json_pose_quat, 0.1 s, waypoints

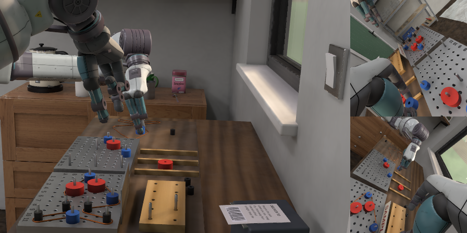R 650 -386 242, 21 -2 -98, 27 96 4, 32, tips 21 22 153, 21 95 155, 8 54 92. L 683 -13 102, 21 -3 -98, -2 100 -4, 9, tips 21 -36 153, 23 -77 155, 9 -54 81. Camera 770 -1279 463, 1 97 -25, 100 0 4
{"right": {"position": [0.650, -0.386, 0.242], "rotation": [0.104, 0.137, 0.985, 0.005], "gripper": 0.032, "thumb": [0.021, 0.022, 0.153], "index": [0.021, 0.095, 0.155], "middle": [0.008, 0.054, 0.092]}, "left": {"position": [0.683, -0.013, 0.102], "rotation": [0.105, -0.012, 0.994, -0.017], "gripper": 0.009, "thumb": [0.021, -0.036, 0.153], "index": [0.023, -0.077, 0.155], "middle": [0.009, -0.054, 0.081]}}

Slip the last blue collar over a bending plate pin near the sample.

{"right": {"position": [0.650, -0.385, 0.242], "rotation": [0.108, 0.135, 0.985, 0.007], "index": [0.021, 0.094, 0.155], "middle": [0.008, 0.054, 0.093]}, "left": {"position": [0.637, -0.077, 0.109], "rotation": [0.104, -0.011, 0.994, -0.020], "gripper": 0.000, "thumb": [0.022, -0.045, 0.151], "index": [0.024, -0.069, 0.153], "middle": [0.009, -0.056, 0.079]}}
